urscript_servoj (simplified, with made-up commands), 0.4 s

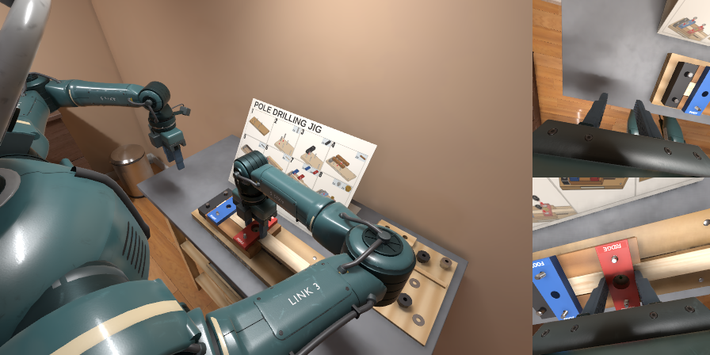R joints 81 19 -93 102 -100 85 -97, 396 -13 66, 0 0 -100, 1 -100 0, 45. L joints 99 73 -100 123 -88 88 -130, 364 305 143, -1 0 -100, 1 -100 0, 47. Torso joints 412. Base. Camera 120 -338 618, 53 53 -66, 70 -72 -2
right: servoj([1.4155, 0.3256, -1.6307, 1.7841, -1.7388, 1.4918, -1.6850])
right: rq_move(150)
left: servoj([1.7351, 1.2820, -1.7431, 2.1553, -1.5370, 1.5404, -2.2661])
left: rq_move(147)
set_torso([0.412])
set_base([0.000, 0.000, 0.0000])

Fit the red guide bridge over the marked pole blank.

right: servoj([1.4144, 0.3258, -1.6320, 1.7844, -1.7405, 1.4904, -1.6846])
right: rq_move(116)
set_base([0.000, 0.000, 0.0004])
